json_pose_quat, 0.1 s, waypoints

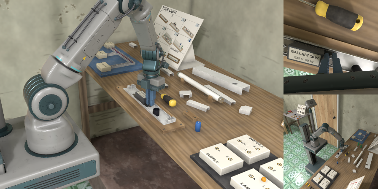R 522 154 881, 0 0 -100, 34 -94 0, 8. Base. Camera -136 -902 1528, 45 78 -44, 87 -50 1
{"arm": {"position": [0.522, 0.154, 0.881], "rotation": [0.002, 0.985, 0.173, -0.001], "gripper": 0.008}, "base": [0.000, 0.000, 0.000]}

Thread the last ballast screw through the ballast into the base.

{"arm": {"position": [0.520, 0.153, 0.882], "rotation": [-0.001, 0.985, 0.172, 0.001], "gripper": 0.007}}
